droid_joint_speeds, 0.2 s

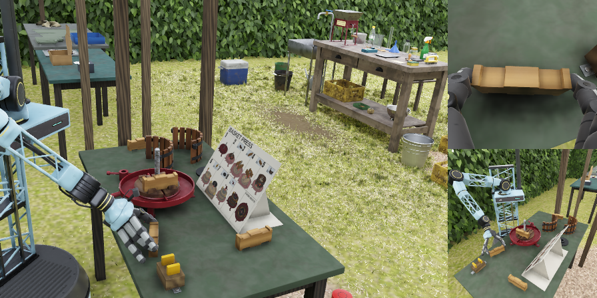R joints 63 69 47 119 -15 -17 30, 738 -114 49, 69 33 -64, 43 -90 0, 128, tips 0 -78 177, 30 118 163, 0 74 180, -30 118 163. Torso joints 533. Base. Camera 1347 -1261 909, -28 88 -38, 94 33 6

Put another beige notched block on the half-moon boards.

[0.02, -0.10, 0.04, 0.04, 0.04, 0.03, 0.03, 0.26, 0.000, 0.011, -0.003, 0.000, -0.029, 0.018, 0.000, -0.011, -0.008, 0.000, -0.026, 0.021, 0.000, 0.000, 0.000, 0.00]
